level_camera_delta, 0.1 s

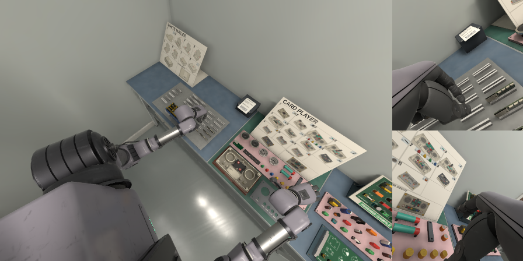R 488 731 31, 39 92 3, 89 -39 26, 96, tips 15 -12 123, 26 105 124, 5 106 125, -16 106 122, -40 102 103. L 35 773 442, 7 100 5, -70 8 -71, 0, tips 23 -35 125, 21 -56 125, 5 -36 73, -11 -33 67, -26 -32 63. Base. Camera 869, 0 90 43, 100 0 0

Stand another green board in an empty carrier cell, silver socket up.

R500500500 L526519488473503483500t500500500i500500499m500501500r500500500l500500499
